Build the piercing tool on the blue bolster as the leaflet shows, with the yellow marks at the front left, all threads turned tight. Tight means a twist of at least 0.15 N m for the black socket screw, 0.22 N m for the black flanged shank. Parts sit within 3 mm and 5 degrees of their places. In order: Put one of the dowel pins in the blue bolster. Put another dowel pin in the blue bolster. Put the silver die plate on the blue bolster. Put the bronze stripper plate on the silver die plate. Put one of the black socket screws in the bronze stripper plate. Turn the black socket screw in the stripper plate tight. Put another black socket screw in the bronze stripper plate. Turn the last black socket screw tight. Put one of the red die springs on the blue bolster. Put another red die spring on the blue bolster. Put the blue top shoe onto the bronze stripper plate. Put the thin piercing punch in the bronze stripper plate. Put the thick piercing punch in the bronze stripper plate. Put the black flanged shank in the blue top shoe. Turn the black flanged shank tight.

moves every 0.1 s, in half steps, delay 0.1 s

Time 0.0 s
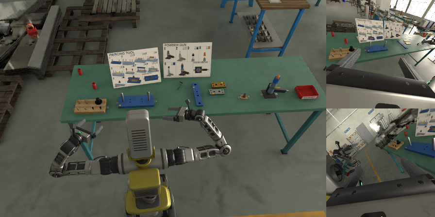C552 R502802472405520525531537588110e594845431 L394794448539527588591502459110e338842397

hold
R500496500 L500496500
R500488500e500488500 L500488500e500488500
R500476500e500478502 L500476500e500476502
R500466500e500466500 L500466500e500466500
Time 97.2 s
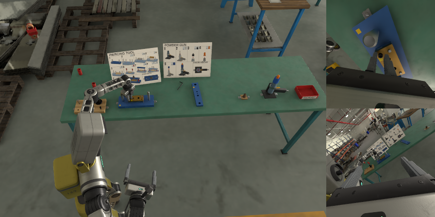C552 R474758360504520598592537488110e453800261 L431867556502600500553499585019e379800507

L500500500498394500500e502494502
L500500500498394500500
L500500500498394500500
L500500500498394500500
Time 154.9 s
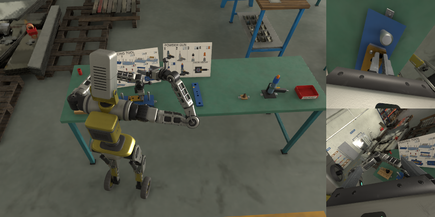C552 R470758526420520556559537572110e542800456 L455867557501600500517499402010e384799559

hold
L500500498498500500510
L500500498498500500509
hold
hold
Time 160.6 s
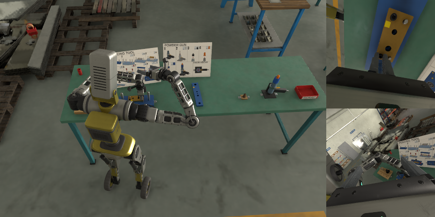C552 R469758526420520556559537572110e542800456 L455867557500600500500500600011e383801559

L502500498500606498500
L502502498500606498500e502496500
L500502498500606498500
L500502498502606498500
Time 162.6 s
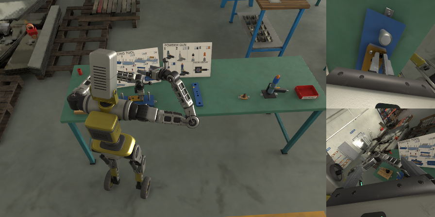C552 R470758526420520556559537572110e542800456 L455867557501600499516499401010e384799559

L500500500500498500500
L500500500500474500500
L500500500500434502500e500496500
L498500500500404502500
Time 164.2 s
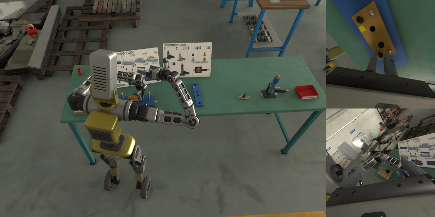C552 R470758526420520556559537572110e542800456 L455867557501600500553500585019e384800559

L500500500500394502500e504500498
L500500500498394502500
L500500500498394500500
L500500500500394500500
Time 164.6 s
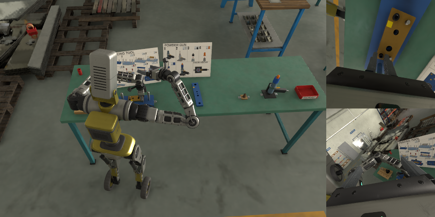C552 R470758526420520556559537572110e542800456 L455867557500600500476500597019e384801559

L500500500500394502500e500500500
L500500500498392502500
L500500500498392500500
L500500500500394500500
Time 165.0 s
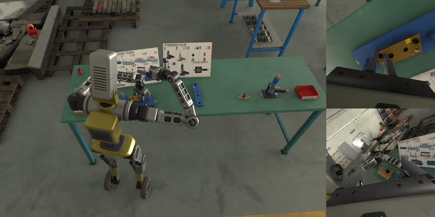C552 R470758526420520556559537572110e542800456 L455867557500600499414501550019e384802559

L500500500500394502500e502504498
L500500500498394502500
L500502498498394500500
L500502500500394500500e500506500
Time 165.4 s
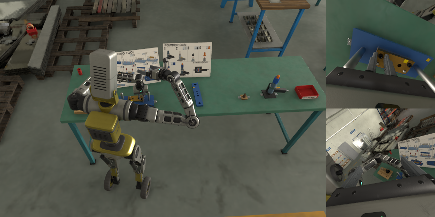C552 R470758526420520556559537572110e542800456 L455867557500600499404500473019e383804559

L500498500500394502500
L500498500500418502500
L500500500500460500500
hold
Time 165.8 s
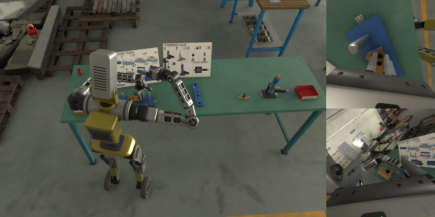C552 R470758526420520556559537572110e542800456 L455867557500600499446499416019e383805558

hold
L500500500500500500481
hold
hold
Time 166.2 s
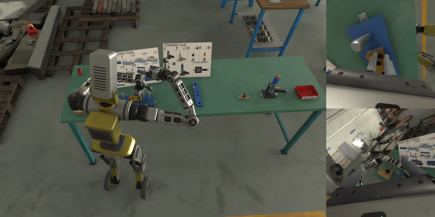C552 R470758526420520556559537572110e542800456 L455867557501600499450499413019e383805558

hold
L500500498500524500500
L500500498500566500500e504490500
L500500498500596500500
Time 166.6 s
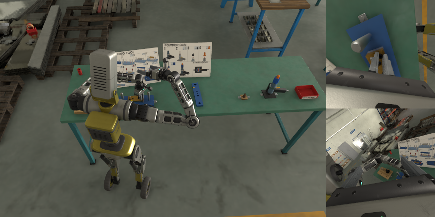C552 R470758526420520556559537572110e542800456 L455867557501600499444500417011e383805558

L500500498500606500500
L500500500500606498500
L500500500500606498500e500490502
L500500500500606498500
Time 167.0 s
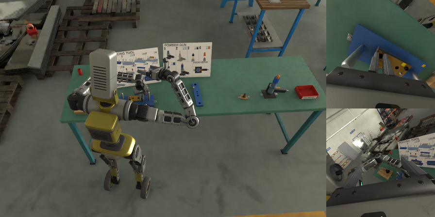C552 R470758526420520556559537572110e542800456 L455867557500600499403500477011e383804558

L500500500502606498500
L500500500502608498500
L502500500500608498500e504494500
L502500500500606498500
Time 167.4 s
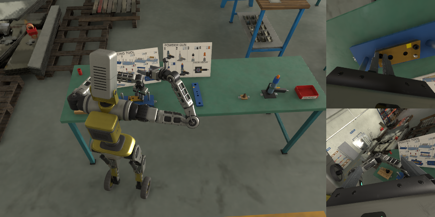C552 R470758526420520556559537572110e542800456 L455867557500600500416500554011e383803559

L502500500500606498500
L502500498500606498500e504494500
L502500498500606498500
L502500498500606498500
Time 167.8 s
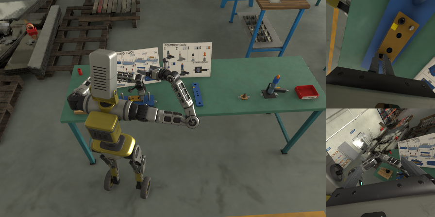C552 R469758526420520556559537572110e542800456 L455867557500600500480500598011e384801559

L502500498500606498500e504496500
L502500498500606498500
L502500496500608498500
L502500496500608498500e504492500
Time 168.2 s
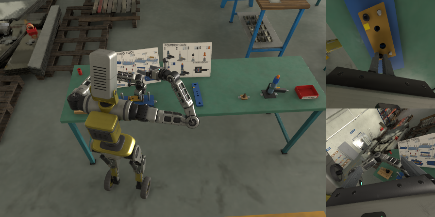C552 R469758526420520556559537572110e542800456 L455868557500600500556500583011e383800559

L502500496500606498500
L500500498502606498500
L500500498500606498500
L500500500500608500500
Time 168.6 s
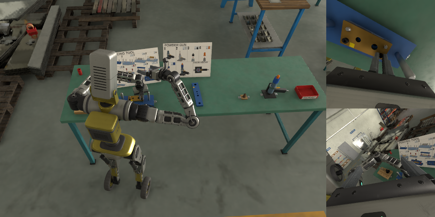C552 R470758526420520556559537572110e542800456 L455868557501600500598499518010e383799559

L502500500500608500500e500492500
L502500500502608498500
L502500500502608498500
L502500500500608498500
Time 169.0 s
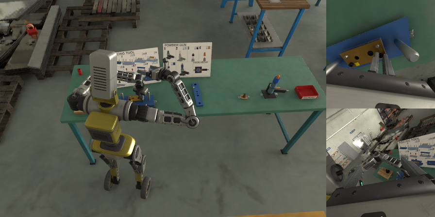C552 R469758526420520556559537572110e542800456 L455868557500600500582499442012e384799559

L502500498498608498500e500494500
L502500498498582498500
L502500498500542498500
hold
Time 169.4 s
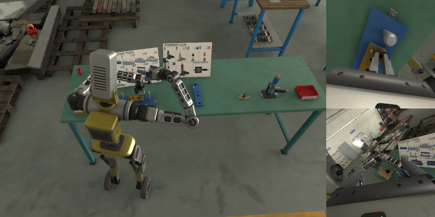C552 R470758526420520556559537572110e542800456 L455868557501600499523499403011e384798559

hold
L500500498500502500510
L500500498500500500507
hold
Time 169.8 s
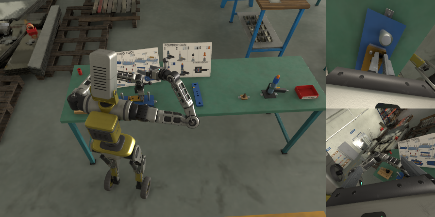C552 R470758526420520556559537572110e542800456 L455868557501600499517499401022e384798559

hold
hold
L500498500
hold
hold
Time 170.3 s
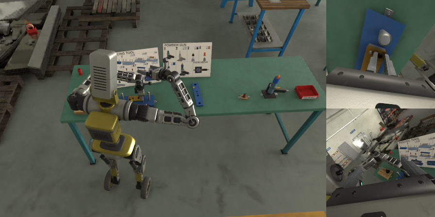C552 R470758526420520556559537572110e542800456 L455867557501600499517499402018e384798559

hold
L500482500
L500462500
L496452504
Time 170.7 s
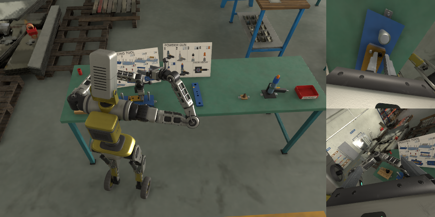C552 R470758526420520556559537572110e542800456 L455865557501600500517499402018e384797559

L491454505500498498500
L477470514505494494500
L462486525507488493540
L440492537511480489540
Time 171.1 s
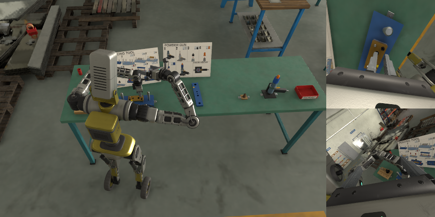C552 R470758526420520556559537572110e542800456 L452857559504600502521501402024e379793561

L423492545515474485525
L413494548518472482500e389488506
L411494550518472482500e384488497
L411494548518472482500e387496487
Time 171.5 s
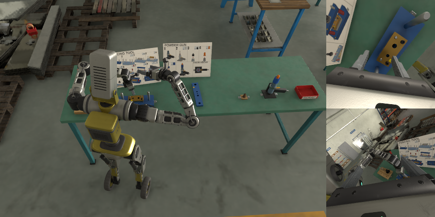C552 R470758526420520556559537572110e542800456 L435855569514598515539508408064e359791563

L410496544516472483500e392498478
L408498542516472483500e394506470
L408496538518472484500e395510460
L406500533518472484500e398510452
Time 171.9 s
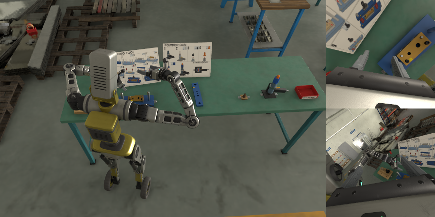C552 R470758526420520556559537572110e542801456 L415854578522592531559513420064e335790559

L405502531518472482500
L403502527518472482500
L401506523518472484500
L400508519518472484500
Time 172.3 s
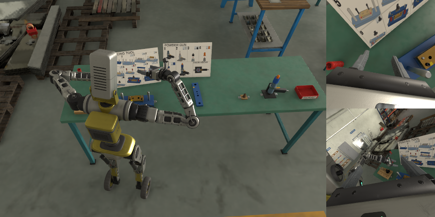C552 R470758526420520556559537572110e542800456 L394854585526584548576513437064e313794546

L400508515518470482500
L399510511518470482500
L397510508518472484500
L399510507518474484500
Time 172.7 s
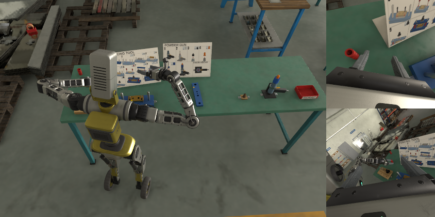C552 R470758526420520556559537572110e542800456 L372856588524573564590509457064e296796527

L405512505516474483500
L419512502513478487500
L437510504511482489500
L459514512507488493500
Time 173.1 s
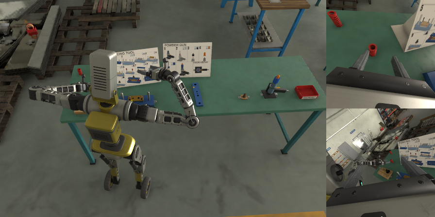C552 R470758526420520556559537572110e542800456 L353859589519562576596502474064e289795510

L476522520504492496500
L490522521502496498500
L498518518
L501510510
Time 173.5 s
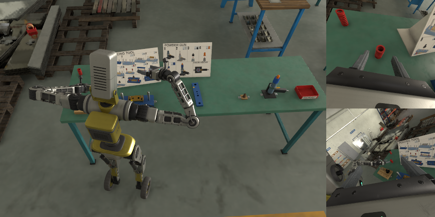C552 R470758526420520556559537572110e542800456 L348863593518560578598499478064e289795510

hold
hold
hold
L503510510
L506520523500500500487
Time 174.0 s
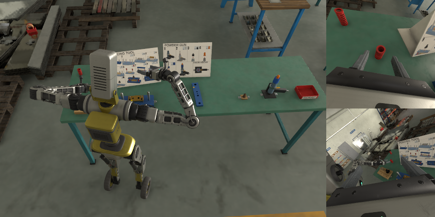C552 R470758526420520556559537572110e542800456 L348864593517560578598500478064e289796511

L507530531
L507532533
L507530531e518510540
L505528529
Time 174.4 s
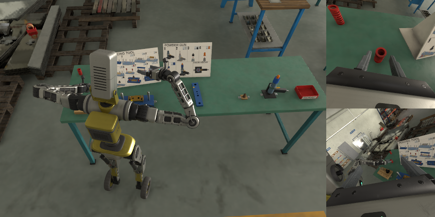C552 R470758526420520556559537572110e542800456 L350869599517560578598500478051e292799518

L504520522
L503516514
hold
L502502502
